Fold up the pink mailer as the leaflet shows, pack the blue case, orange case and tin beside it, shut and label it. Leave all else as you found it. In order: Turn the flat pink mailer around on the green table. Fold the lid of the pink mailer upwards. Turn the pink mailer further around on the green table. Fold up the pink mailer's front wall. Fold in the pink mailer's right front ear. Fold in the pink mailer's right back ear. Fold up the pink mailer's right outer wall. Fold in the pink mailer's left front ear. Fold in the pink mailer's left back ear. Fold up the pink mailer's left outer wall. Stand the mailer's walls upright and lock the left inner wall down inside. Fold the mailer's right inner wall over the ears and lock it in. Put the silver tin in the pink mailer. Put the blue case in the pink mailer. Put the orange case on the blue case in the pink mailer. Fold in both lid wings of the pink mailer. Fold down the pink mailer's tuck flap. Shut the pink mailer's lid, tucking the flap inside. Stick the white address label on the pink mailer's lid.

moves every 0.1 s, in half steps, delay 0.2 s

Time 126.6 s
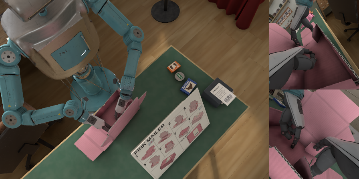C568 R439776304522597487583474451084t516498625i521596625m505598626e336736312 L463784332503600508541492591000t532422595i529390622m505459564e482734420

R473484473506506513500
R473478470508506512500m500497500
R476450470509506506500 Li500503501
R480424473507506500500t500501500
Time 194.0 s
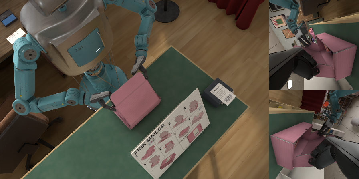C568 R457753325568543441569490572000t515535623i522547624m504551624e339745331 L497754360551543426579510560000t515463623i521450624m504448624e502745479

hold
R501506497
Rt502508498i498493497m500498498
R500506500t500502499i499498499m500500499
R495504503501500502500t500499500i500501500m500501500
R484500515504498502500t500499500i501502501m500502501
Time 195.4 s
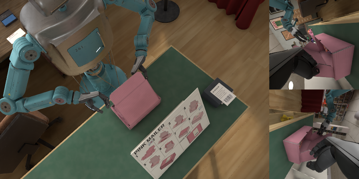C568 R441751322556558441577490564030t515521624i523566626m504567625e327734328 L496754361551542425580509560000t515463623i521450624m504448624e502745480

R533426474534536483500t500494500
R545412485531532475500t501500500
R549410492529530471500t500503500
R552414499530528473500t500503500 Li500506498m501506497
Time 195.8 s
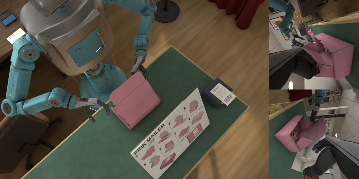C568 R442741312543570443590476538067t515504624i521586625m504586625e334736325 L496754361551542425580509560000t515463623i521450624m504448624e502745480

R555426512531526475500
R562450533536520482500
R569474555539514487500e621526524
R575490568539510494500e621522536
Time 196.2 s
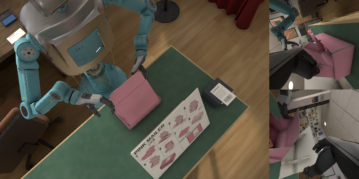C568 R453723312545574450588454511065t515506624i521587625m504587625e354743324 L496754361551542425580509560000t515463623i521450625m504448624e502745480

R580500575537510498500e618512542
R582504575534512501500e611496538
R584506574532512505500e596476519
R584506574529514508500e587454501
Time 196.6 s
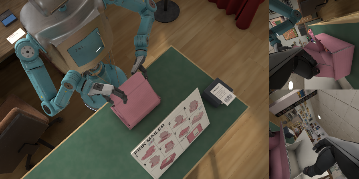C568 R468720325546583468585448489065t515507624i521587625m504587625e380747330 L496754361551542425580509560000t515463623i521450625m504448624e502745480

R581506576523518509500e583442496
R578506580518520510500e586434504
R567504571513518508500e578436509
R538502540508512505500e545462507
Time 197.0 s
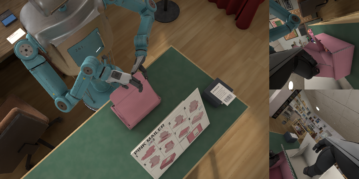C568 R485722342539590481585457470065t515507624i521587625m504587625e399739332 L496754361551542425580509560000t515463623i521450625m504448624e502745480

hold
R500500500
R500500500500498500500
Lt504490497
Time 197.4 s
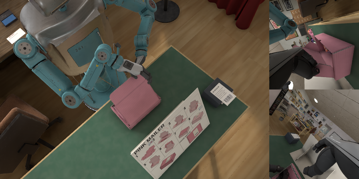C568 R494722351534593483583462459065t515507624i521587625m504587625e410730334 L497754361551542425580509560000t515463623i521450625m504448624e502745480

R501504497 Lt502496499i500502499m500503499
R503506493 L501504502t500501500i500499500m500499500
R503508491 L492502513498500501500t500501500
R502508492 L479498526497502502500t500502500i500498500m500498500
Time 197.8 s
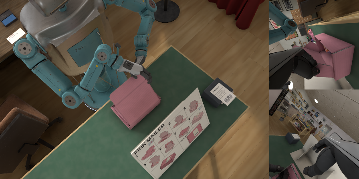C568 R494722351534593484584462460065t515507624i521587625m504587625e410730334 L496754361551542425580509560000t515463623i521450625m504448624e502745480

L472490542494502509500t500502500i500498500m500498500
R500500500 L476484554492500517500t501503500i500496500m500496500
L492490558494496528500t501510500i500486500m500488500
L512498554497490540500t500515501i500483501m500486501
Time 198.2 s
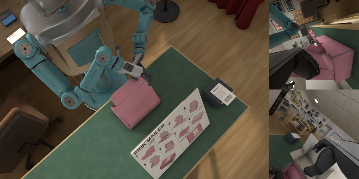C568 R494724350534593484584463460065t515507624i521587625m504587625e409731333 L493754365549542424580513559004t514466624i521447625m504446624e500744485

L524502549498484552500t500519501i500480501m500482501
L526502543499482558500t500519500i500480500m500481501
L532502534497480562500t500519500i500481500m500480501
L541502523497478564500t500518500i500482500m500481500
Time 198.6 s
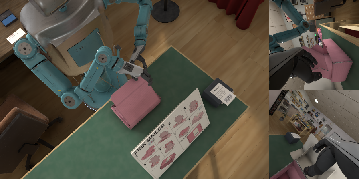C568 R495724350534593484584462460065t515507624i521587625m504587625e409731333 L494753377541552426569535563035t515480624i521430626m504431625e498737499

L549502513496476567500t500517500i500482500m500482500
L555504507496474567500t500514498i500484498m500482499
L555506500494472568500i500490498
L553508494494472571500m500494500e473538489
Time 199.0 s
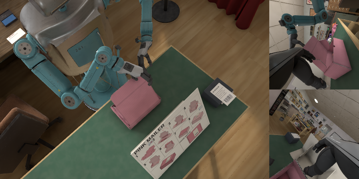C568 R495724350534593484584462460064t515507624i521587625m504587625e409731333 L501754383524567430536561570084t515504625i521404626m504406626e498732505

L542508487491474575500e469550477
L527508480490478576500
L521508474491480575500
L518510469493480574500
